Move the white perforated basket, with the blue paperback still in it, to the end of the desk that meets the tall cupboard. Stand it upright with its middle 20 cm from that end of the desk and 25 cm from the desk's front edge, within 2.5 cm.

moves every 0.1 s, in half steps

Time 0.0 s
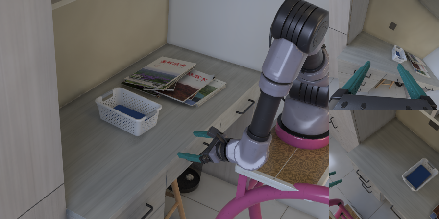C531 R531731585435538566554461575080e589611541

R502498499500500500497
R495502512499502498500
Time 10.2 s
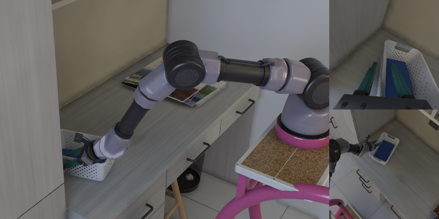C531 R427780622427558536525472593040e524662584

R505488496e503494491
R512472490
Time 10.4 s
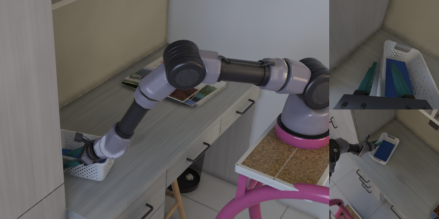C531 R428779622427558536524472593040e525661584

R522452483500500500513
R535436479
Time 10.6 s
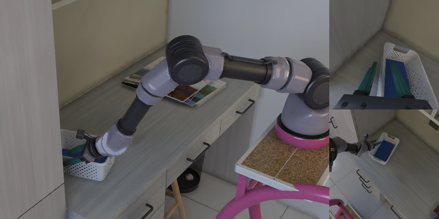C531 R430774620427558536524472593040e526657582

R545424476500500500527
R553422474
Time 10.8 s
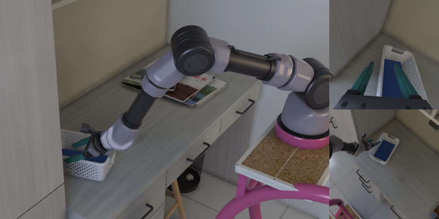C531 R435766617427558536524472593067e529649580

R556424477500500500523
R556428479
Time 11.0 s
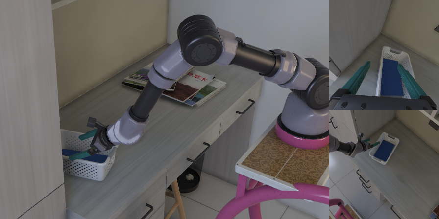C531 R440759615427558536524473593080e534640579

R549438481
R538452487
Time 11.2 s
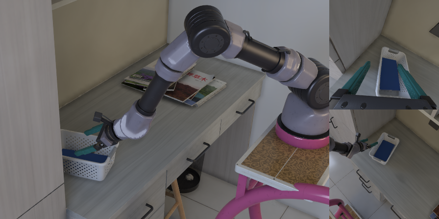C531 R445753613427558536524473593080e538633577

R525470493
R512486498
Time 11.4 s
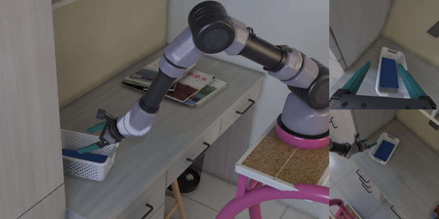C531 R447751612427558536524472593080e540629577

hold
R502498499
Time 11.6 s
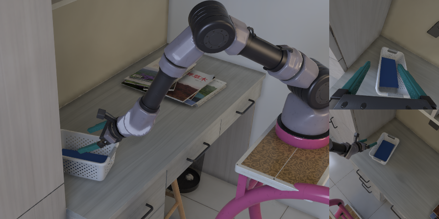C531 R447751612427558536524472593080e540629577

hold
hold
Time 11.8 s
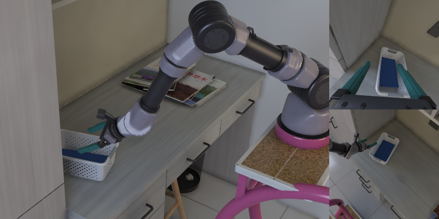C531 R447751612427558536524472593080e540629577

hold
hold
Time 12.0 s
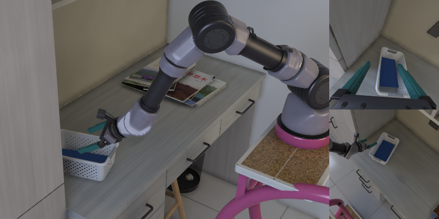C531 R447750612427558536524472593080e540629577

hold
hold
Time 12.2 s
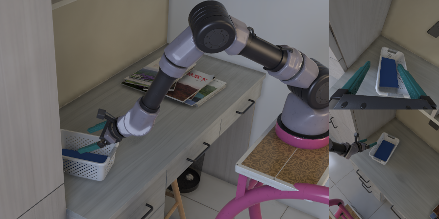C531 R447750612427558536524472593080e541629577

done
